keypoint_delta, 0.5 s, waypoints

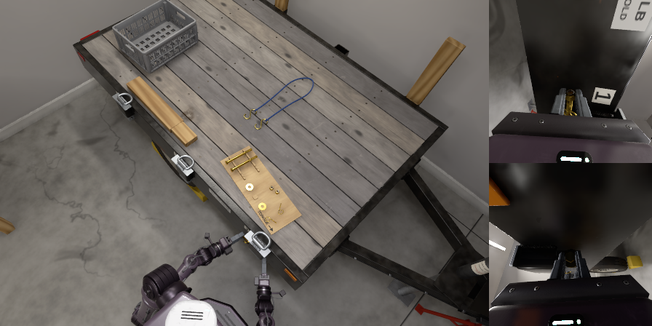R 157 1612 357, 3 -5 100, 7 100 5, 18. L 47 1611 476, 83 14 54, 11 -99 9, 18. Base. Camera 2246, 3 88 48, 100 -4 0

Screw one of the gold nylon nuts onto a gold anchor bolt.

R505458505501598499484559484 L512581511466365467490324488 B500500500
